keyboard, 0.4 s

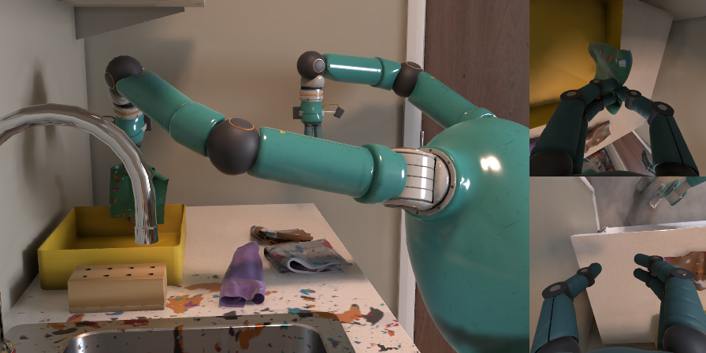R 116 264 1653, 0 100 0, 7 0 -100, 45, tips 0 -32 146, 12 31 146, -12 30 146. L -279 236 1383, -5 85 53, -8 -53 84, 0, tips 0 7 144, 12 -9 145, -12 -8 145. Base. Camera 412, 0 18 98, 100 1 0

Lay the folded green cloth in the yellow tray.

R> x1 L> a1 f25 w2
